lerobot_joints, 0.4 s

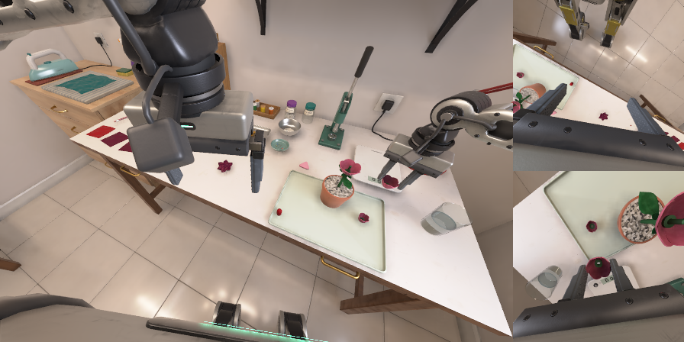R joints 85 62 -93 96 -93 83 -112, 455 -330 932, 0 0 -100, 56 83 0, 41. L joints 109 34 -78 130 -63 97 -81, 265 89 1111, 0 0 -100, 0 100 0, 110. Torso joints 436. Base. Camera 117 9 1307, 65 8 -75, 12 -99 0
{"right_j1.pos": 85.3, "right_j2.pos": 61.8, "right_j3.pos": -93.0, "right_j4.pos": 95.9, "right_j5.pos": -93.0, "right_j6.pos": 82.9, "right_j7.pos": -111.6, "right_grip.pos": 38, "left_j1.pos": 108.9, "left_j2.pos": 34.2, "left_j3.pos": -78.0, "left_j4.pos": 130.0, "left_j5.pos": -63.3, "left_j6.pos": 96.6, "left_j7.pos": -80.9, "left_grip.pos": 100, "t1.pos": 436.4, "forward.pos": 0.0, "left.pos": 0.0, "turn_left.pos": 0.0}

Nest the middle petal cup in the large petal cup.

{"right_j1.pos": 92.2, "right_j2.pos": 53.2, "right_j3.pos": -91.5, "right_j4.pos": 97.2, "right_j5.pos": -88.6, "right_j6.pos": 90.1, "right_j7.pos": -102.1, "right_grip.pos": 36, "left_j1.pos": 108.9, "left_j2.pos": 34.2, "left_j3.pos": -77.9, "left_j4.pos": 130.0, "left_j5.pos": -63.3, "left_j6.pos": 96.6, "left_j7.pos": -80.9, "left_grip.pos": 100, "t1.pos": 436.4, "forward.pos": 0.0, "left.pos": 0.0, "turn_left.pos": 0.0}
